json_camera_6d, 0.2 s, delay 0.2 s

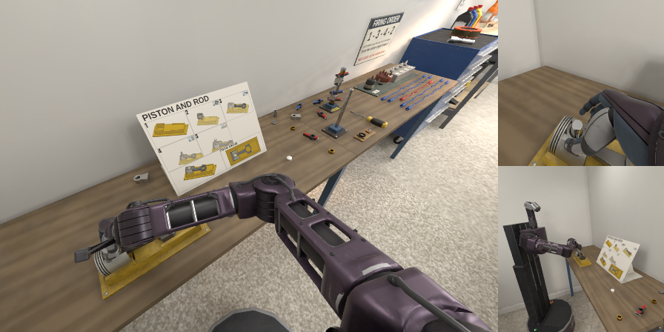R -345 199 450, -42 82 39, -65 -57 50, 29, tips 13 11 104, 13 69 105, 6 36 58, -9 34 50, -18 33 45. Base. Camera 568, 0 -69 -72
{"arm": {"position": [-0.345, 0.199, 0.450], "rotation": [-0.635, 0.044, -0.771, -0.651, -0.568, 0.503], "gripper": 0.029, "thumb": [0.013, 0.011, 0.104], "index": [0.013, 0.069, 0.105], "middle": [0.006, 0.036, 0.058], "ring": [-0.009, 0.034, 0.050], "little": [-0.018, 0.033, 0.045]}, "base": [0.000, 0.000, 0.000]}

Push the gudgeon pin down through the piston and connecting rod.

{"arm": {"position": [-0.334, 0.199, 0.430], "rotation": [-0.709, 0.136, -0.692, -0.627, -0.570, 0.531], "gripper": 0.030, "thumb": [0.013, 0.009, 0.104], "index": [0.013, 0.069, 0.106], "middle": [0.006, 0.037, 0.062], "ring": [-0.009, 0.034, 0.053], "little": [-0.018, 0.034, 0.047]}, "base": [0.000, 0.000, 0.000]}
